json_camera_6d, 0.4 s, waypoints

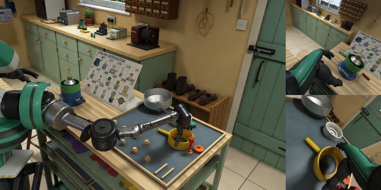R 185 205 1148, -5 89 46, 44 -39 81, 96, tips 15 -29 113, 21 123 113, 4 124 114, -13 124 110, -29 119 91. L -632 -91 1364, 78 50 38, 14 45 -88, 86, tips 15 4 124, 24 -97 125, 6 -97 126, -10 -41 66, -22 -39 60. Base. Camera 738, 5 -89 -45
{"right": {"position": [0.185, 0.205, 1.148], "rotation": [-0.897, -0.236, 0.372, 0.439, -0.392, 0.809], "gripper": 0.096, "thumb": [0.015, -0.029, 0.113], "index": [0.021, 0.123, 0.113], "middle": [0.004, 0.124, 0.114], "ring": [-0.013, 0.124, 0.110], "little": [-0.029, 0.119, 0.091]}, "left": {"position": [-0.632, -0.091, 1.364], "rotation": [0.609, -0.741, -0.283, 0.137, 0.450, -0.883], "gripper": 0.086, "thumb": [0.015, 0.004, 0.124], "index": [0.024, -0.097, 0.125], "middle": [0.006, -0.097, 0.126], "ring": [-0.010, -0.041, 0.066], "little": [-0.022, -0.039, 0.060]}, "base": [0.000, 0.000, 0.000]}

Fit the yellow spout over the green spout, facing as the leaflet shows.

{"right": {"position": [0.185, 0.208, 1.149], "rotation": [-0.897, -0.237, 0.373, 0.439, -0.393, 0.808], "gripper": 0.096, "thumb": [0.015, -0.023, 0.117], "index": [0.021, 0.115, 0.119], "middle": [0.004, 0.116, 0.120], "ring": [-0.013, 0.116, 0.116], "little": [-0.028, 0.111, 0.098]}, "left": {"position": [-0.632, -0.091, 1.364], "rotation": [0.609, -0.741, -0.283, 0.137, 0.450, -0.883], "gripper": 0.086, "thumb": [0.015, 0.005, 0.124], "index": [0.024, -0.097, 0.125], "middle": [0.006, -0.098, 0.126], "ring": [-0.010, -0.041, 0.066], "little": [-0.021, -0.039, 0.060]}, "base": [0.000, 0.000, 0.000]}
